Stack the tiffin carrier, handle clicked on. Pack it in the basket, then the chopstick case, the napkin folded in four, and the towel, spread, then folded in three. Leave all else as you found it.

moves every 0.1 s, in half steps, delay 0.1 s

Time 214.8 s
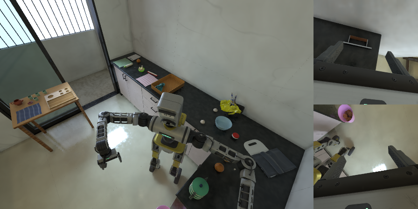C546 R425733338507599484409500458110e401697414 L635759241542579455427500432110e640705331

L548594486
L544586488
L533564492
L523542495502500502500
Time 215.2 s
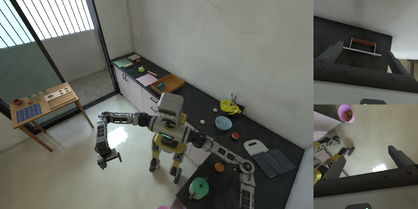C546 R425733338507599484409500458110e401697414 L645779238541579455427500432110e638708328

L510520497
L502508500500500500500
hold
hold
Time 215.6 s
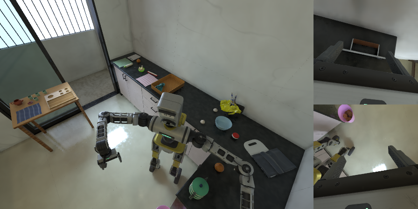C546 R425733338507599484409500458110e401697414 L647783238541580456427500432110e636709327

L505518493e490498485
L508538483500502500500
L509546479
L510546483
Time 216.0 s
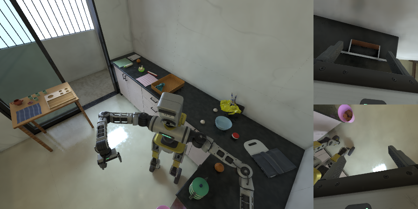C546 R425733338507599484409500458110e401697414 L649788235540580455426500433110e634709324

L510538485500502500500
L510532487
L510528487
L510524489
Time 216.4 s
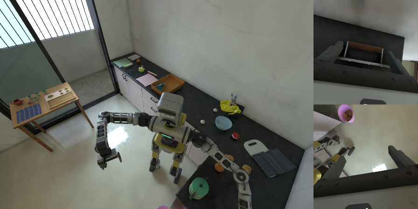C546 R426733338507599484409500458110e401697414 L651797232540580455426500433110e627715318

L507514493
hold
L500500500
hold
L500500500500500500460
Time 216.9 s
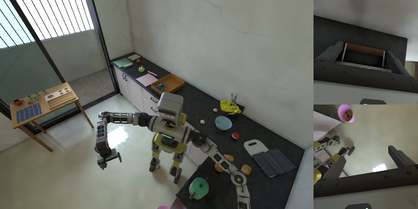C546 R425733338507599484409500458110e401697414 L652799231540580455426500433110e626717316

L500500500500500500460
L500500500500500500460
L500500500500500500490
L500500500500500500490
L500500500500500500490
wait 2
L500496502
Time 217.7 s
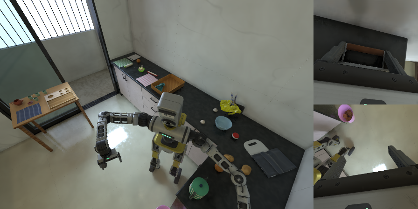C546 R425733338507599484409500458110e401697414 L652799231540580455425500433099e626717316

L497480506500502500500
L494462513500508500500
L483462534500526500500
L473472553500544500500
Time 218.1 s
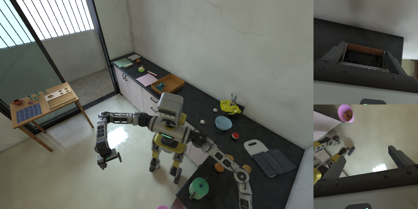C546 R425733338507599485409500458110e401697414 L650793235536580452420500440099e633712323

L464484562500560500500
L459494565500566500500
L461502563502566502500
L464504560502562502500
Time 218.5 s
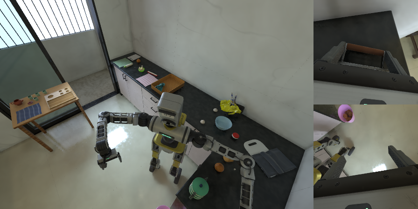C546 R426733338507599485409500458110e401697414 L643791247514580441403500476099e643708337

L469502552500556500500
L474502545500548500500
L476502541500544500500
L478502543500544500500
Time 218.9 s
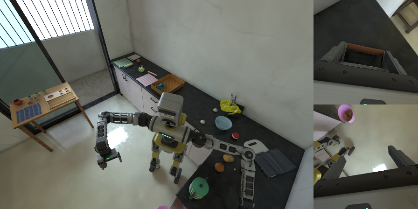C546 R425733338507599485409500458110e401697414 L637791258490580441401500516099e647706348

L476500547500548500500
L471500551500550500500
L469506552498550500500
L473512551498546500500
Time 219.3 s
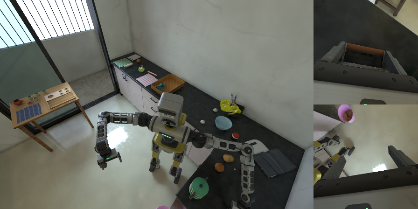C546 R425733338507599484409500458110e401697414 L630792270468580449415500553099e650708358

L478520545500534500500
L483528536500522500500
L491528523500512500500
L497524510
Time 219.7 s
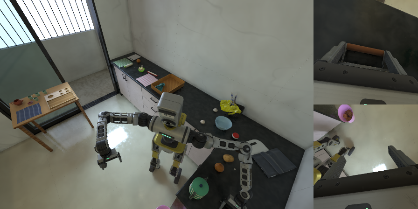C546 R425733338507599484409500458110e401697414 L627796277459580455426500567099e650710360

L499514504
hold
hold
L500500500
L500502500500500500514
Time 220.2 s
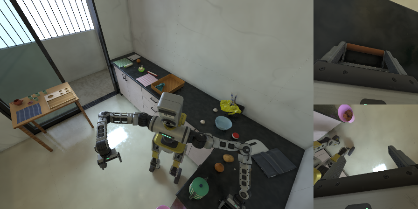C546 R425733338507599484409500458110e401697414 L627799278459580456427500568099e650711360

hold
hold
hold
L500498500
L504486503
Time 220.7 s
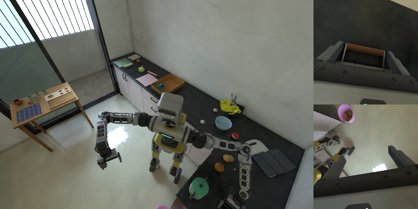C546 R425733338507599484409500458110e401697414 L627799278459580456427500568110e650711360

L509468509502500498500e504494527
L507460509514502488500
L501464504527502475500
L495472495541502465500
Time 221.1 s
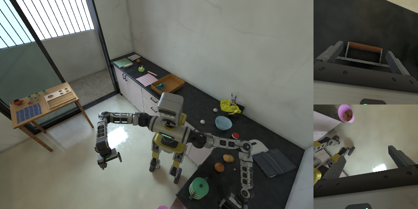C546 R426733338507599484409500458110e401698414 L628792280464585462427500569110e651709362

L495474493548500456500
L495472493551500452500
L497468494551500450500
L497466492551500450500
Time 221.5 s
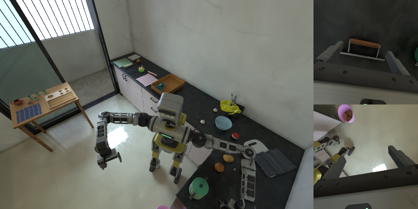C546 R425733338507599484409500458110e401698414 L627786278494600495427499569110e648704349

L495464491553500451500
L491466491553500453500e432518392
L489470490549502454500
L489480488540502461500
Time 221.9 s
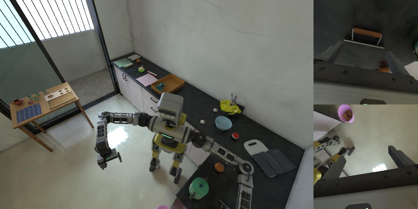C546 R426733338507599484409500458110e401697414 L626779277529590532427499568110e636709327

L489500490530500474500
L493508493516500486500
L496504497
L500500500500500498500
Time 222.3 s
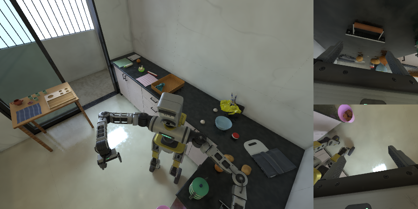C546 R425733338507599485409500458110e401697414 L624778275543577547427499568110e623713313

hold
hold
L500518500
L500542500
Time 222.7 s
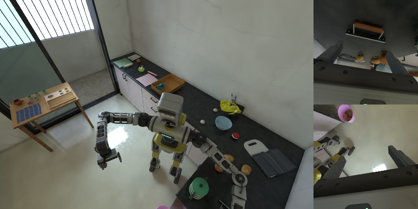C546 R425733338507599484409500458110e401697414 L624780275544577547427500568110e622713313

L500560500
L500566502
L501558504
L507544507
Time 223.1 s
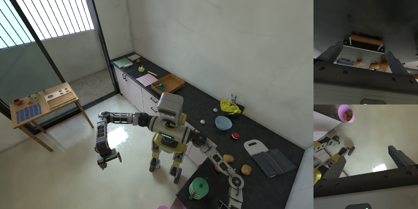C546 R425733338507599484409500458110e401697414 L624791275544576547427499568110e620718312

L511534512
L512528514
L511518510
L505508505
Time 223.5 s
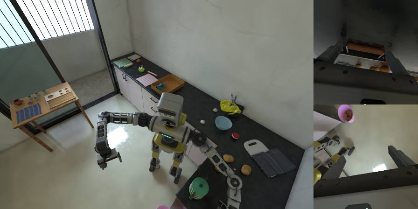C546 R426733338507599484409500458110e401697414 L626799278544577547427500568110e619721312

hold
hold
L500498500500498500460
L500498500500498500460
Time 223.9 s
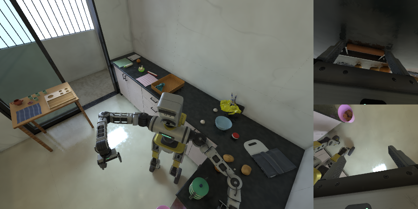C546 R425733338507599484409500458110e401697414 L627799278544577547427500568107e619721312

L500500500500500500490
L500500500500500500490
L500500500500500500490
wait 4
L500482500
L500456500
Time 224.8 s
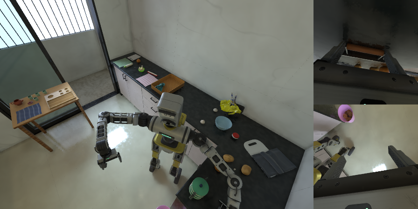C546 R425733338507599485409500458110e401697414 L627799278543577547426500568099e620721313

L500426500
L498404502
L489394507500510514500
L476398515501524534500
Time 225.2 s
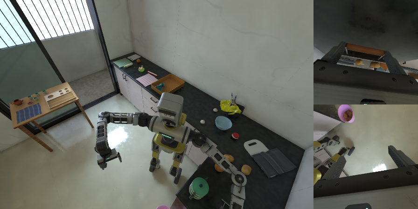C546 R426733338507599485409500458110e401697414 L626784278543577547427500568099e625715315

L465418524502532549500
L458440527501536557500
L456456528500540559500
L454462530500540561500
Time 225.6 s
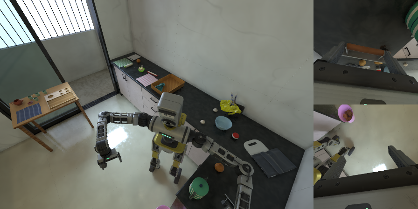C546 R425733338507599485409500458110e401697414 L620766282525589539447479582099e636708326

L452462530502540561500
L452462530502540561500
L454460530500540561500
L456458530500538561500
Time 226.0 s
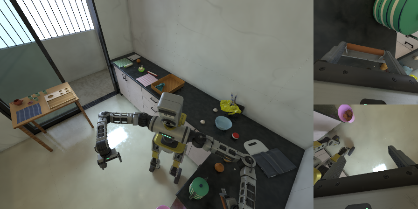C546 R425733338507599485409500458110e401697414 L609758289495593536488464592099e642706335

L455458532500538559500
L455458532500540559500
L455456534500540561500
L455454536500540561500
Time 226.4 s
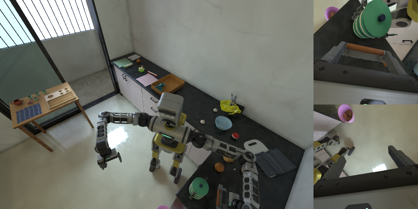C546 R425733338507599484409500458110e401697414 L598747297463582543537471588099e645705341

L455456538500538559500
L454458540501538555500
L456470541502530545500
L459482537502520531500
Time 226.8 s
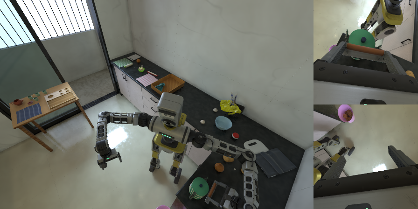C546 R426733338507599485409500458110e401697414 L588738306446562556569494572099e645705341

L473492525500510516500
L488498511499504506500
hold
L500500498
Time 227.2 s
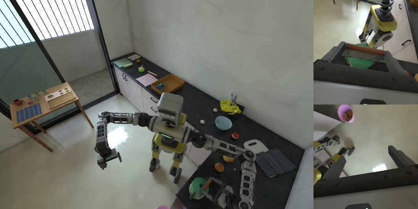C546 R425733338507599484409500458110e401697414 L583736310444556560574501567099e645705342

hold
L491502507
L478504517502502500500
L477510519502504500500
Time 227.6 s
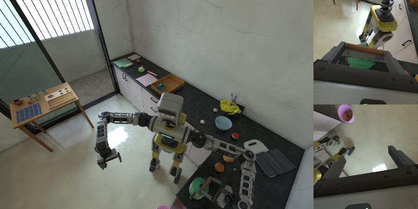C546 R426733338507599485409500458110e401697414 L582737311444556561574501567099e645705342

L487516510
L496514503
hold
hold
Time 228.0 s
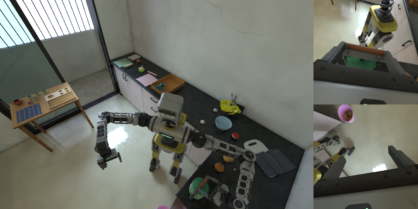C546 R426733338507599485409500458110e401697414 L579739313445556562575501566099e645705342

L500500500
L500504500
L500508500
L500510500
L500512500
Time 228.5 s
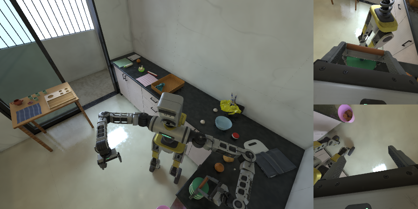C546 R425733338507599484409500458110e401697414 L579740313445555562575501566099e645705342

L500518500
L500522502
L500500498500500500500
L498486498500500502500
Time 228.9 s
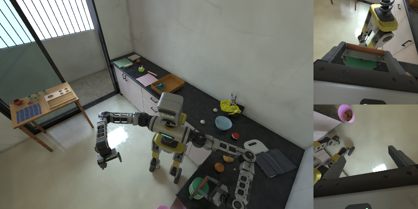C546 R426733338507599485409500458110e401697414 L579742313445555563575500566099e645705341

L498490500
hold
hold
hold
L502498502498500500500
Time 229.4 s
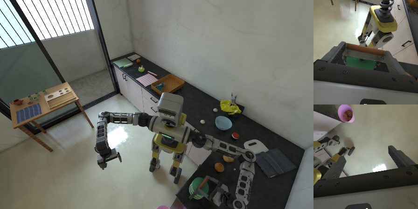C546 R425733338507599484409500458110e401697414 L579740313444555562575501566099e645705342

L502496502496500499500
L502498502
hold
hold
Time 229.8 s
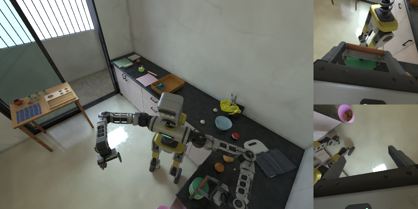C546 R425733338507599484409500458110e401697414 L580740313445556561575502566099e645705342

hold
L500502500
L500506500
L500510500
L500512500
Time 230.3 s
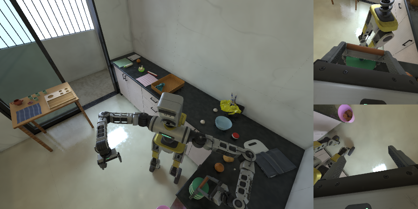C546 R425733338507599484409500458110e401697414 L580740313445556561575502566099e645705342

L500512500
L500510500
L500510500
L500512500
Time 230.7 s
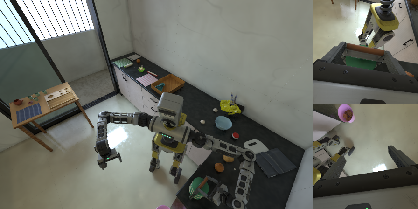C546 R425733338507599484409500458110e401697414 L580743314444556562575502566099e645705342

L500514500
L500516500
L500518500
hold
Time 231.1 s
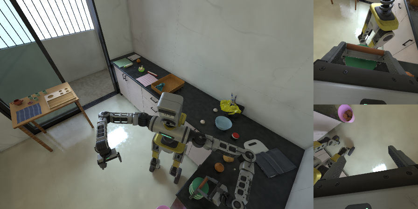C546 R425733338507598484409500458110e401697414 L580744313445555562575501566099e645705342

L500500500498500500500
hold
hold
hold
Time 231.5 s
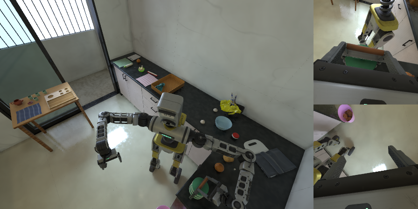C546 R426733338507599485409500458110e401698414 L580744313444555562575501566099e645705342

hold
hold
L500496500496502499500
L500492500
L500488500498500500500
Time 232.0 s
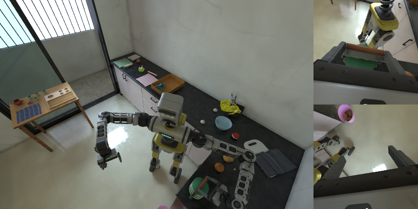C546 R426733338507599485409500458110e401697414 L580743314445556562576501565099e645705342

L500486500
L500488500
L500488500
L500488500
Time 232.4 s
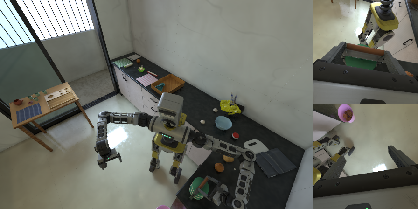C546 R426733338507599485409500458110e401697414 L580742313445557561575501566099e645705342

L500488502
hold
L500494500
L500492498
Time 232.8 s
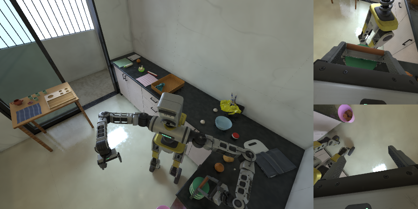C546 R426733338507599485409500458110e401697414 L580741314445557561575501566099e645705342

hold
L500494500502500502500
hold
hold
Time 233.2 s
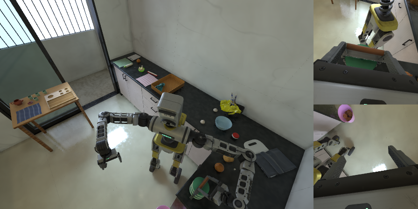C546 R426733338507599485409500458110e401697414 L580740313445556562575502566099e645705342

hold
L500488500
L500478500
L500464500
L500454500
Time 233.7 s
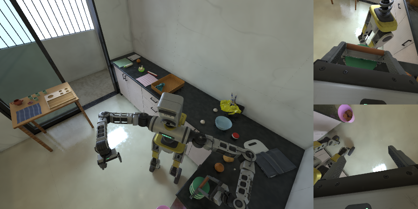C546 R426733338507599485409500458110e401697414 L580738313445556562575501566099e645704342

L500440502
L498428500502498502500
L489418488502492502500
L481416473500482502500
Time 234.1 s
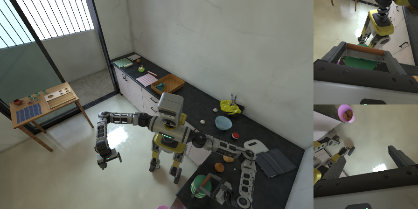C546 R426733338507599485409500458110e401697414 L580727313445556562575501566099e645704342

L470432456499468504500
L460452440499458504500
L455468431502452502500
L455476427500450502500
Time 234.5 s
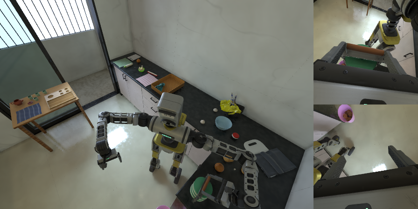C546 R426733338507599485409500458110e401697414 L574713304432556548559502581099e644704338

L457480428500450502500
L457480428500450502500
L459480428500450502500
L459480426500450502500
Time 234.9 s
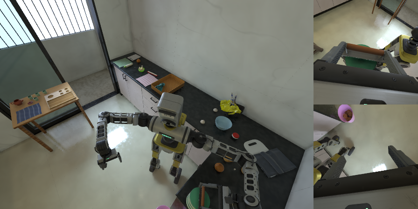C546 R426733338507599485409500458110e401697414 L564709289419556520525501597099e642704336

L459480426500450502500
L461480426500450502500
L463478427500448502500
L463478428500448502500e480492471
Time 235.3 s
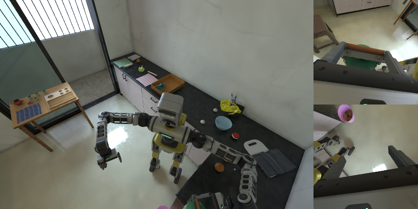C546 R426733338507599485409500458110e401697414 L555706272418556489487501599099e640704332

L463478428498450502500e474488468
L465478429498450502500e469484462
L467478429498450502500
L467476429497450504500
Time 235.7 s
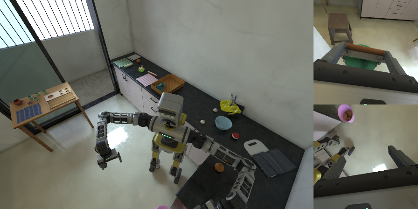C546 R425733338507599485409500458110e401697414 L546702255430557456447501585099e632701322

L469478433496452501500
L472478438496456501500
L477478444498460502500
L480478453498466502500
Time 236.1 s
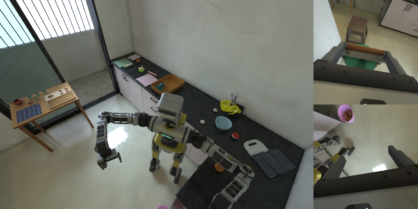C546 R425733338507599485409500458110e401697414 L540700242447556436424501564099e624698314

L483482463496472499500
L486482470496476499500
L491486479498482502500
L494488485498486502500
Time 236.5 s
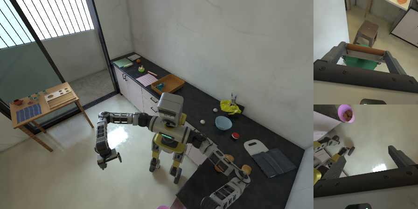C546 R425733338507599485409500458110e401697414 L536697233463556426411501546099e613695307

L497492494
hold
L499492504496500499500
hold
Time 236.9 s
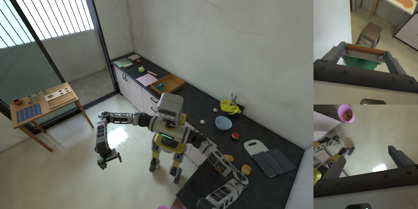C546 R425733338507599485409500458110e401697414 L535697230467556424408501540099e610694306

hold
hold
L502494502
hold
L504492503
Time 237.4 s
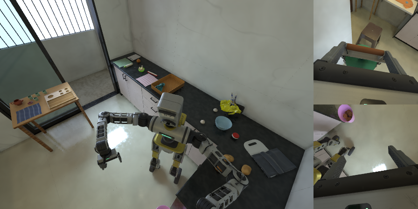C546 R425733338507599485409500458110e401697414 L535697230468555423408502540099e610694306

hold
hold
L499494504
hold
B500500503
